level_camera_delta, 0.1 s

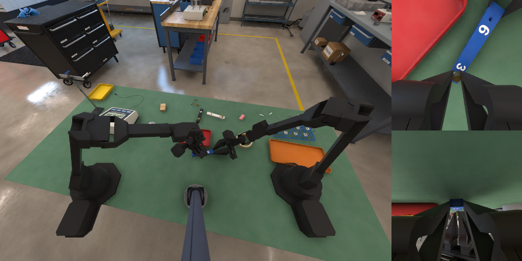R 100 642 314, -82 55 -13, 15 0 -99, 19. L -5 628 299, -1 100 -1, 57 -1 -82, 11. Head 0 55. Camera 1508, 0 82 57, 100 0 0

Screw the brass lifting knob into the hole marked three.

R500500500500500500495 L500500500500509500495
